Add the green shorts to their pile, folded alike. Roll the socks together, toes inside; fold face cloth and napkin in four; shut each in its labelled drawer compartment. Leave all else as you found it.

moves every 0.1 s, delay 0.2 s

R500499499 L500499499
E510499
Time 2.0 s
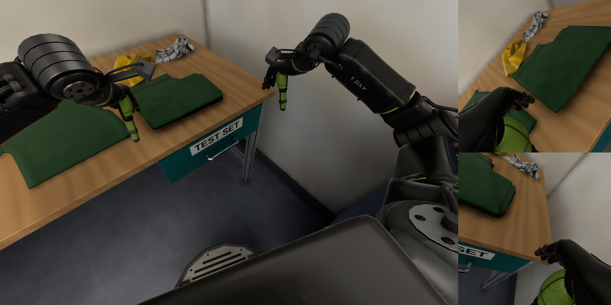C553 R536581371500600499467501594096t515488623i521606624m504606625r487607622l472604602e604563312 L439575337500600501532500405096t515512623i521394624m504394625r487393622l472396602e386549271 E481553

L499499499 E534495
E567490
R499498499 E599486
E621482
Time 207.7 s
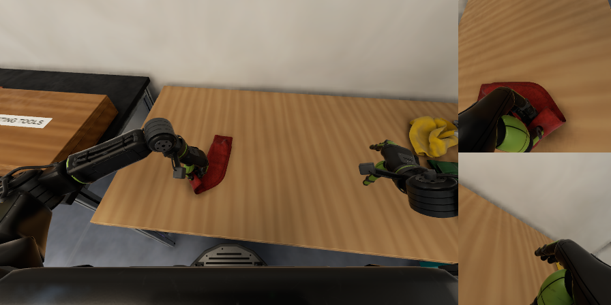C554 R609610321515594530540466585096t515488623i521605624m504606625r488607622l472605602e630520245 L471628322470594485416467458003t517458622i520439625m504441625r487446622l472444610e396584288 E500554

L509503505495498511500
L508504505495498511500
L507504504495498511500
L507506504495498511500
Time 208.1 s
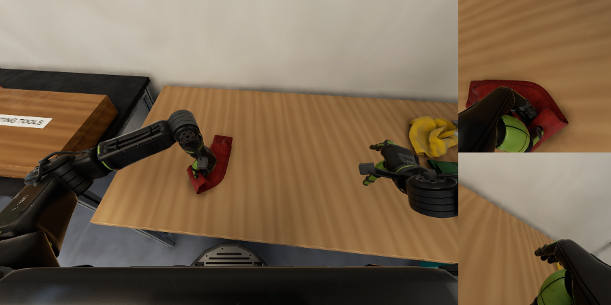C554 R609610321515594530540466585096t515488623i521605624m504606625r488607622l472605602e630520245 L474629325456586476424449459003t517458622i520439625m504441625r487446622l472444610e408584297 E500554

L508507505494498510500
L507508504495498509500
L505508503496499508500
L503507502497499506500
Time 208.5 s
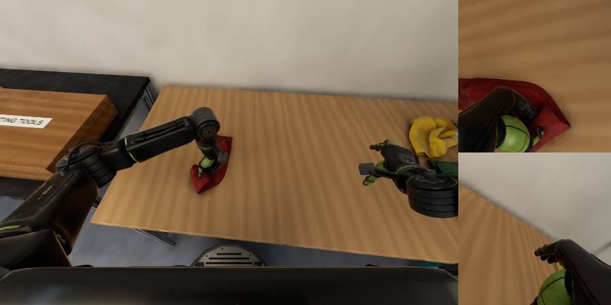C554 R609610321515594530540466585096t515488623i521605624m504606625r488607622l472605602e630520245 L477632327443575466435434462002t517458622i520440625m504441625r487446622l472444610e420584304 E500554

L501504501498499504500
hold
L499500499
hold
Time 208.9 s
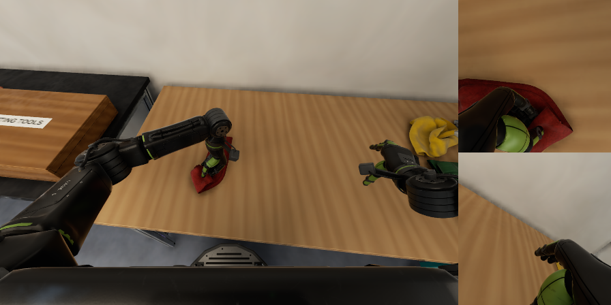C554 R609610321515594530540466585096t515488623i521605624m504606625r488607622l472605602e630520245 L479634328437568462442427465002t517458623i520440625m504442625r487446622l472444610e427584306 E500554

L499500499500500500500
hold
Lt502477489i500517494m501508497
L499499499t501479490i500516494
L499498498t501480491i500515495m501507498
L498498498t500486494i500511496m500505498r500499500l500499500
L498498499t499500499i501503499m500499499r500494500l500494500
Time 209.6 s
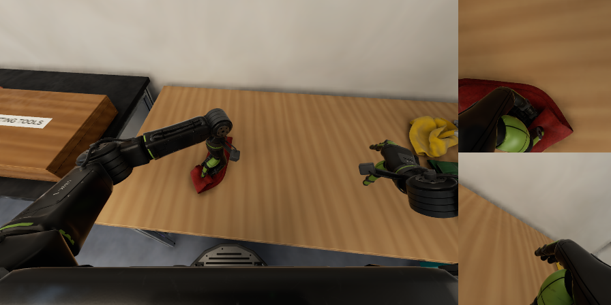C554 R609610321515594530540466585096t515488623i521605624m504606625r488607622l472605602e630520245 L479635328437567461443426465003t517458623i520440625m504442625r487446622l472444610e427584306 E500554

L498497499t498509501i501498500m500496500r500492500l499492500
L499496499t498511501i500496500m500495500r500491500l501494500
L499496499t498513501i500492500m500492500r500492500l501493500e500494503
L500496500t499510501i500494500m500494500l501493500e501491505
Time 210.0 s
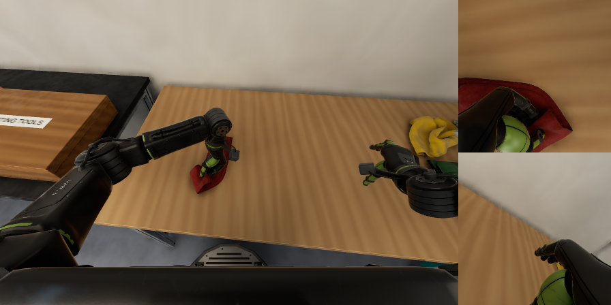C554 R609610321515594530540466585096t515488623i521605624m504606625r488607622l472605602e630520245 L479634327437567461443426465010t516464623i521439625m504439625r487440621l472438610e427584306 E500554

L506494504i500494500m500494500r500494500l500492500e508492506
L513491507t500504500i500495500m500496500r500494500l500493500
L511488506503500496500i500497500m500497500
L505488503505499492500t500502500i500498500m500497500
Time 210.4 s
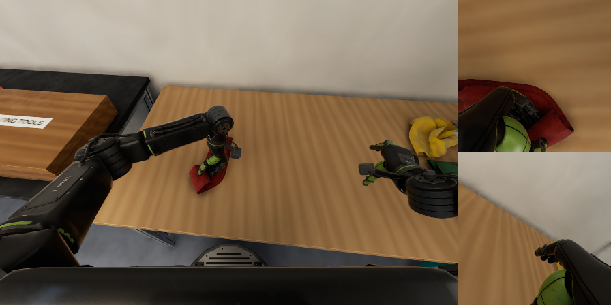C554 R609610321515594530540466585096t515488623i521605624m504606625r488607622l472605602e630520245 L480633328436567461443426465028t515475625i521432625m504432625r487433621l473431610e428581307 E500554

L499489499507498489500i500499500
L496489497508498487500t500502500i500498500r500499500l500498500
L495488497509498486500m500499500
L495487497509498486500t501502500i500498500m500499500r500498500
